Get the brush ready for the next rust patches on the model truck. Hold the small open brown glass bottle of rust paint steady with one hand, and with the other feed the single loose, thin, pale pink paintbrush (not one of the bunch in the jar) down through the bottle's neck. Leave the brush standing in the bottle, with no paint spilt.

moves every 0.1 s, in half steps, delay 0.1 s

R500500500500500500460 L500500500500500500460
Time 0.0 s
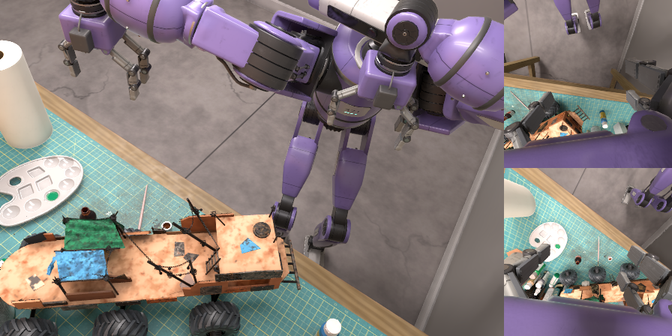C551 R441645417500600500597500478128e519603390 L575647397500600500597500478128e649608363

R502514496500488500460 L492504499501496502460
R504534492500468500460 L477512498505492506460
R505548488503452500500 L454524494513482513500
R504550486503444500460 L430536490521470519500
R503550487503442500460e514496499 L413544489529458525460e495540478
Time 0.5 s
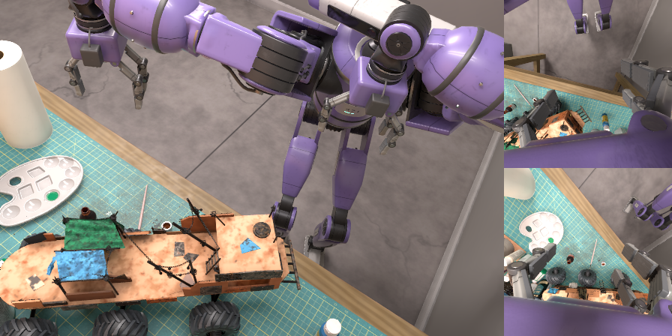C551 R442652415500600501600500505104e521603389 L568651396493600506599508488110e648610361

R502548490502440499460 L403548489534448532460e507552476
R504546492502438499460e505512491 L404546491536444538470e516558479
R502544490500436500460e503524485 L411544490536444538500e523556481
R502544490502436499460e505512491 L417540488536446535500e527554486
R501544492502434499462e506496501 L424538490534450534500e523550487
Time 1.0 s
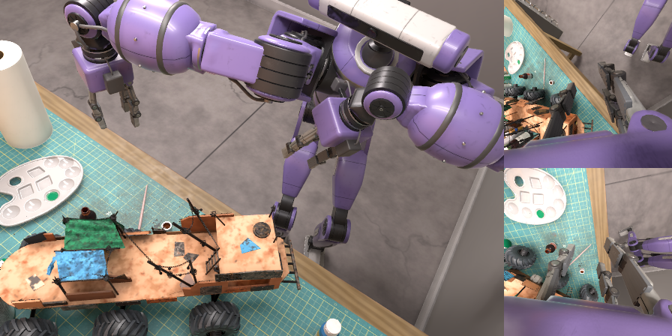C551 R443666412500600502580499560042e524605387 L543664393457587525586531542050e649623356

R501540492502432499500e507490505 L428534492532450533500e518544490
R504538489502432499500e506506495 L431532492532450533500
R504538489502432499500e505518488 L434532489530454530500
R504536489500430500500e506506495 L440530490529458528500
R505536488499428498500e505492503 L445528493526462525500
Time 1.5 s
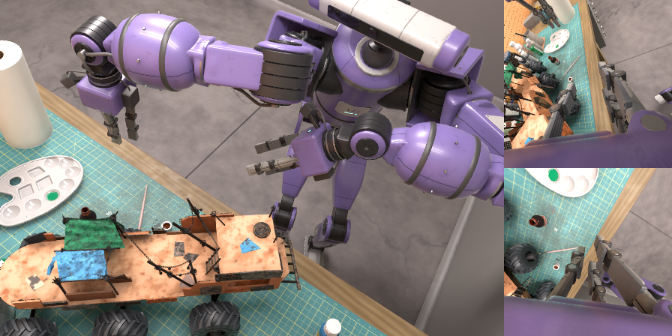C551 R443677410499600503527497596014e525607386 L523673390425563520547531582050e651634353

R508532488500428497500e505492503 L452522498522466523500
R508532488500430497500e506510492 L455520496519470520500
R509532485500430497500e506510492 L456520494518472519500
R510532484499428498500e505492503 L457520492518472519500
R511530485499428498500e507490505 L459516495517474517500
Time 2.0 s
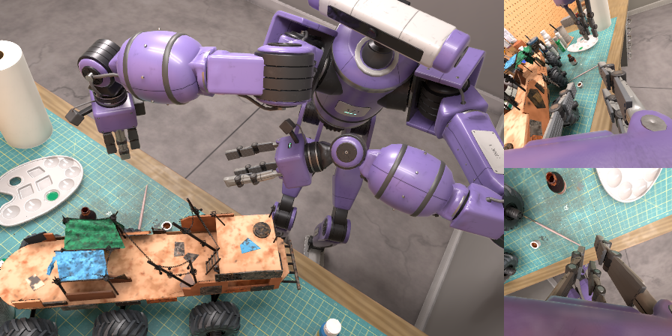C551 R446686406500600503460497592014e526607385 L510679389410544506516519597050e643652349

R513530487499430498500e508508494 L462516495516476516500
R513530484499430498500e506510492 L462518492516476516500
R515532480499430498500e506496501 L461516491514476514500
R516534479499432498500e509504495 L464514494511480514500
R517534483499434498500e511516488 L466514497509484511500
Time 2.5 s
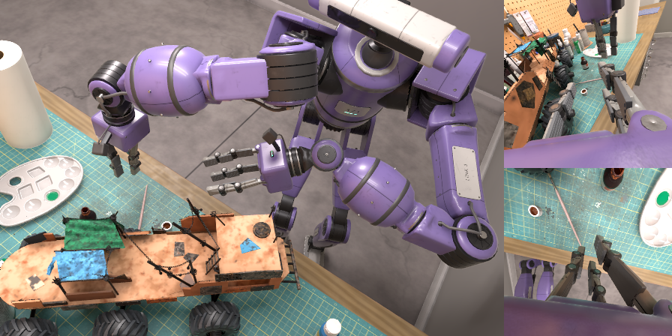C551 R449695401500600501412499547014e528606385 L499684387406532491492505600050e631679352

R519538482499434498500 L471514496506488508500
R521548478497444500500 L475510495504494505500
R522558479497460500500e513530481 L479508497
R517554483500478500500e512546474 L483506498
R508542491e503536482 L487504497
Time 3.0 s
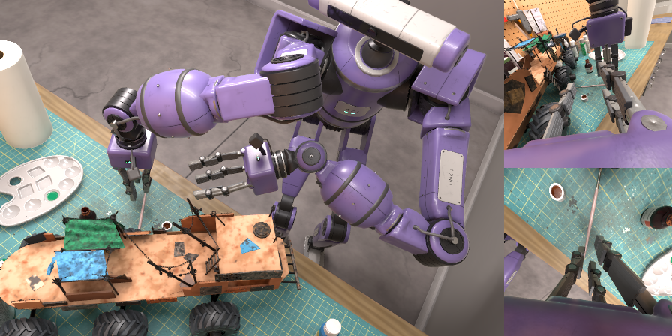C551 R455708396500600500400500499014e530611382 L492687386405527485485500599050e624690356

R503524497
R501508502 L498500501
hold
hold
R500502500
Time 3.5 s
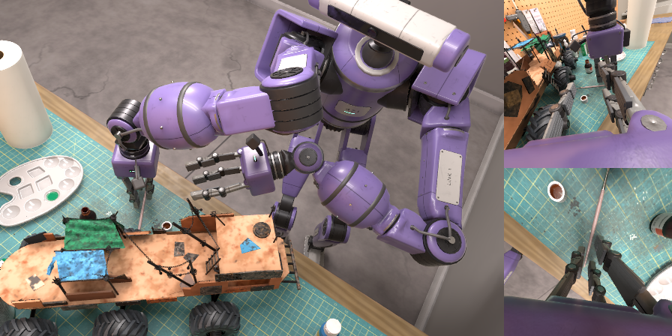C551 R456712395500600500400500498014e531616380 L491687386405527485485500599050e622690357

R500512500
R501520502
R501518502
R502514499
hold
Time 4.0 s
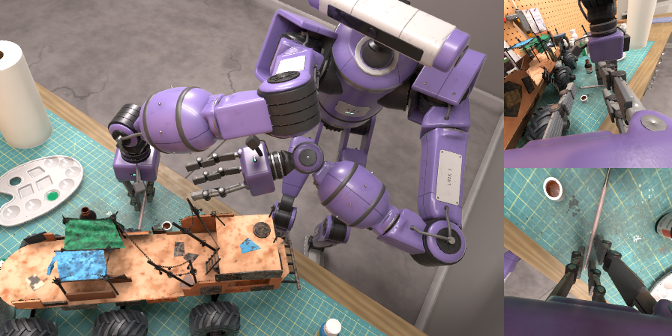C551 R456716395500600500400500498014e530618379 L491687386405527485485500599050e622690357

hold
R500508500500500500493
R502508499500500500493
R502508499500500500493
hold
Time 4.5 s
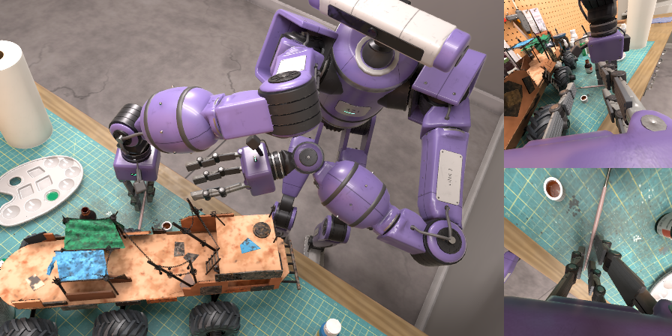C551 R456716395500600500400500498012e530618379 L491687386405527485485500599050e622690357

R497506500500500500493
hold
hold
hold
hold
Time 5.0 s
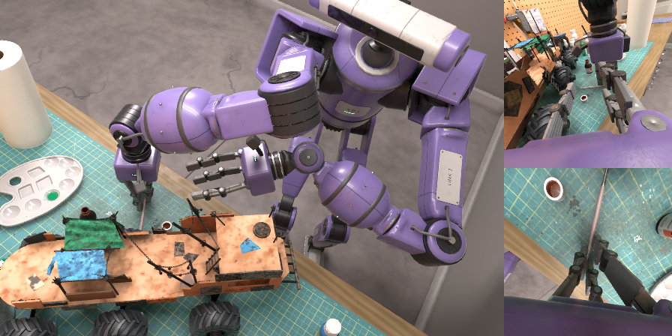C551 R456716395500600500400500498005e530618379 L491687386405527485485500599050e622690357

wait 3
R501494517501508492500
R507482533502516483500
R515474534501526473500
R523470528503534463500
R524468516505540459500
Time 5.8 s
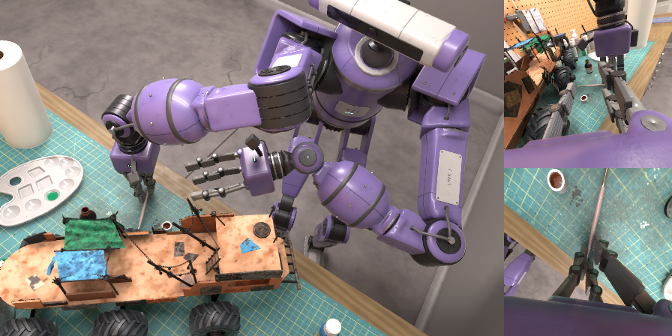C551 R458713401512599500401512510005e525616381 L491687386405527485485500599050e622690357

R521468506505540459500
R517464502504540458500
R516462497502540459500
R512460493502540459500
R510460487504540458500
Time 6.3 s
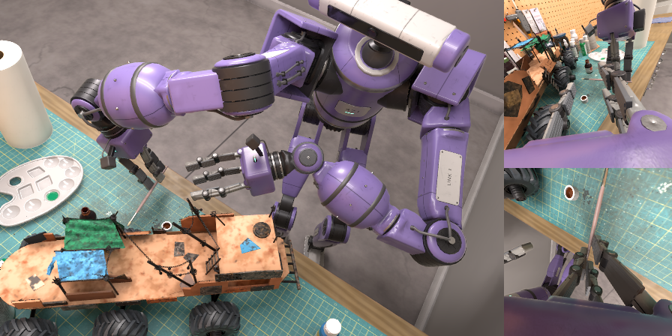C551 R463703403547588493423545545005e509615387 L491687386405527485485500599050e622690357

R503458482504540458500e442496537
R501458479502542459500e440478552
R497456477502542459500e442474558 L500500500
R492454478502540459500e446474563 L498500501
R487454475504540461500e449480560 L487506497
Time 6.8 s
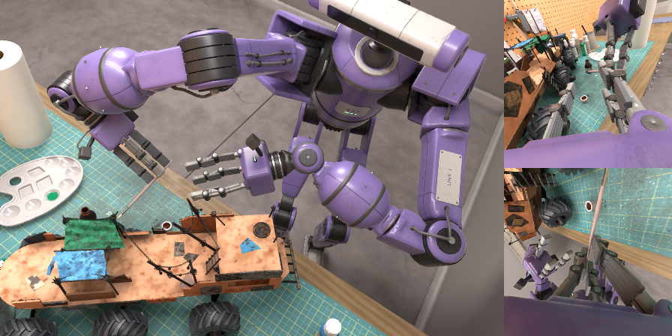C551 R464691398571565472468565569005e493611399 L491687386405527485485500599050e622690357

R481454471504540461500e453478565 L473510496
R477454472502540459500e457486558 L459514495
R473456473502542459500e462494552 L449516495
R467458473504542461500e470490551 L438520491
R464458472504542461500e470492551 L427524490
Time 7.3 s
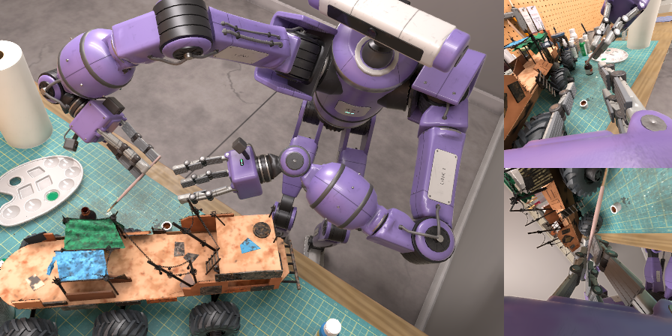C551 R459679390575537446521564574005e481607415 L483690385405527485485500599050e616691358

R458460475504540458500e478494542 L419526489
R454464476504540458500e481498534 L414528490
R450468477504542461500 L412530487
R449470480504542461500 L416530486
R446474482502540459500 L425528484
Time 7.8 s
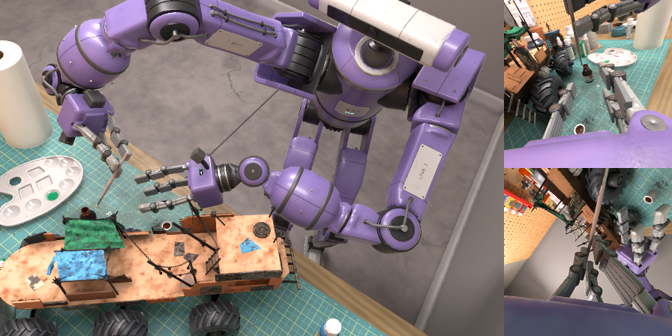C551 R447668383559514420569543558005e475605425 L460698382405528486485500599050e598692365

R445478483502540459500e499496508 L433526485e446492529
R443486487505542459500 L444524486e455490524
R444492489505540462500 L456518487e462492523
R454502494502532467500 L468514490e471496519
R465512498502524475500e499506496 L478510495e480496514
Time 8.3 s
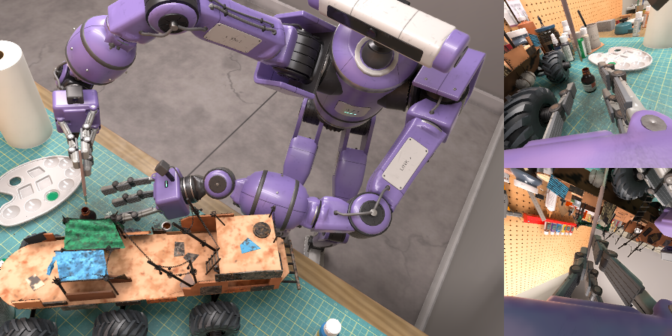C551 R432663379527500404596509527005e475604429 L443704378405527486485500599050e585690373

R480512498503514487500 L487506497
R495504497
hold
hold
L485504497
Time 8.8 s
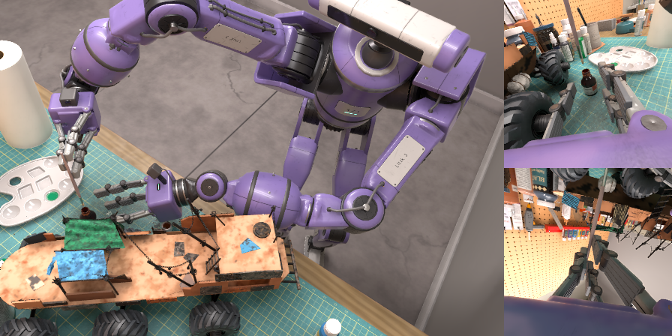C551 R427664379515499401599498515005e474604429 L439706377405527486485500599050e582690375

L470508491
L464510494
L468510496
L475506498
L482506497
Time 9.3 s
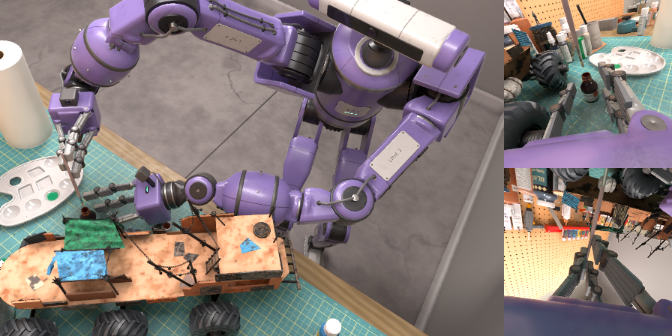C551 R427665379515499401599498515005e475604429 L432708376405527486485500599050e575687379

L490504498
hold
hold
L500500500500498500482
hold
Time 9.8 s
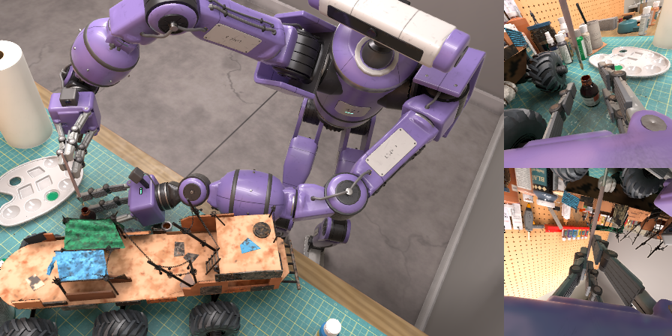C551 R427664379516499401599498516005e474604429 L430708375405527485485500599050e573686381

L500500500500500500500
hold
hold
hold
hold
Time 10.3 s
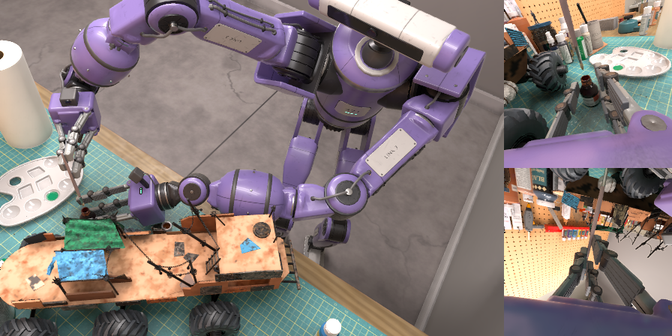C551 R427665379516499401599498516005e474604429 L430708375405527485484500599035e573687382

hold
L500500500500500500495
hold
hold
R498506501
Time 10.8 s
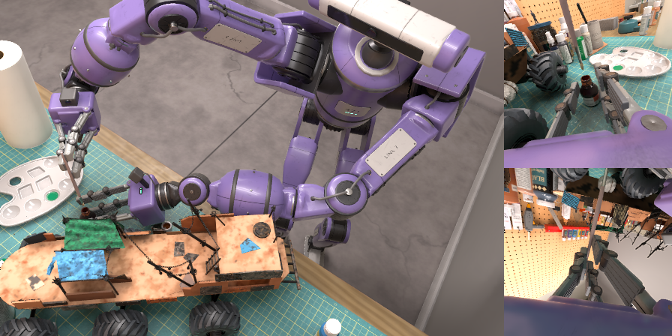C551 R427665379516499401599498516005e474604429 L430708375405527485484500599035e573687382

R498512501
R499516498
R499518498
R500522500
R501526502
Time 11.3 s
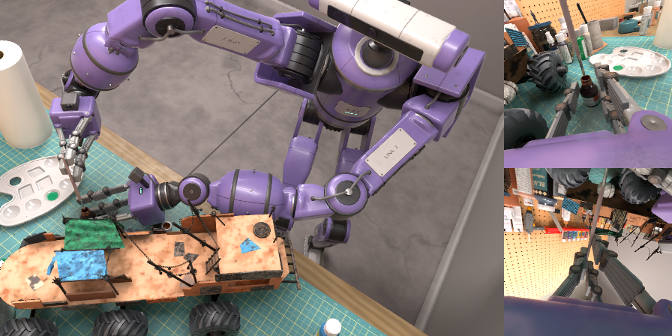C551 R426668379516499401599498516005e473606429 L430708375405527485484500599035e573687382

R500528500
R500530500
R500528500
R500528500
R500528500
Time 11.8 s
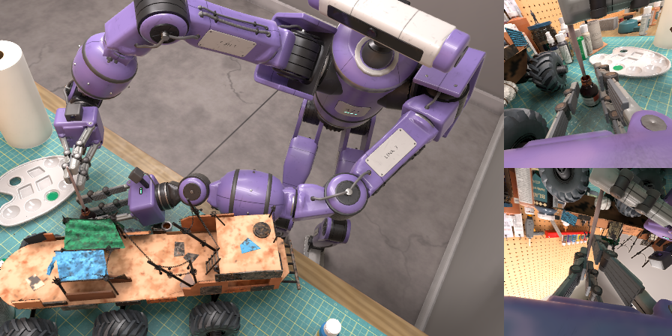C551 R427676379516499401599498516005e470611430 L430708375405527485484500599035e573687382

R500526500
R498524501
R500520500
R500516500
R500514500
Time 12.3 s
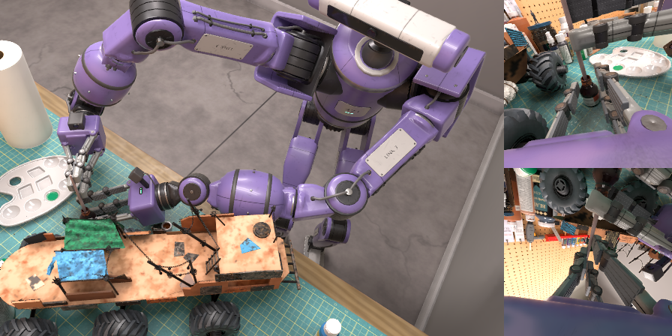C551 R427683379516499401599498516005e467615431 L430708375405527485484500599035e573687382

hold
hold
hold
R502500499500500500510
hold
